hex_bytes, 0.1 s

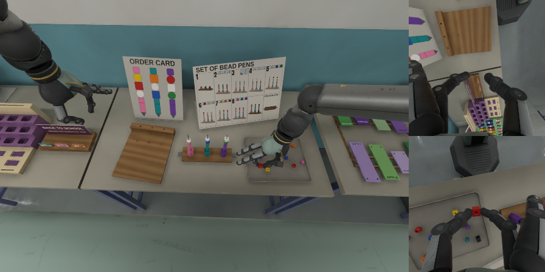R 221 650 266, -22 95 -21, -97 -19 17, 12, tips 0 -17 145, 23 92 138, 0 13 147, -23 92 138. L -362 429 336, 1 100 0, -33 0 -94, 27, tips 0 23 144, 23 -100 131, 0 -22 146, -23 -102 129. Base. Head 2 59. Camera 763, 0 86 52, 100 0 0

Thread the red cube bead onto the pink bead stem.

8219427A27CC81A7CFFFF800800800800800800800800800800800800800800800800800800C89800800800800800800800800800800800800800800800800800
